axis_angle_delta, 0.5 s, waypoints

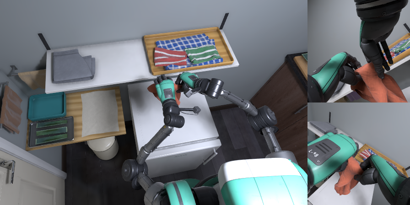R 503 86 521, 11 28 -95, 96 21 17, 2, tips 15 37 125, 22 55 127, 3 53 126, -12 47 122, -28 48 109. L 525 143 542, 70 0 -72, -72 0 -70, 14, tips 15 -33 124, 21 -61 126, 4 -62 125, -13 -62 122, -28 -64 109. Base. Camera 18 328 1360, 45 -12 -88, -19 -98 4

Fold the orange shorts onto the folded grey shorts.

right position: 0.0 0.0 0.0; gripper: 0.0; thumb: 0.2 2.5 -1.1; index: -0.2 -1.7 -0.7; middle: 0.1 -0.8 -0.4; ring: 0.0 0.0 0.0; little: 0.0 0.0 0.0
left position: 0.0 0.0 0.0; gripper: 1.3; thumb: 0.0 -0.1 0.0; index: 0.0 -0.1 -0.1; middle: 0.0 0.0 0.0; ring: 0.0 0.0 0.0; little: 0.0 0.0 0.0
base: 0.0 0.0 0.0
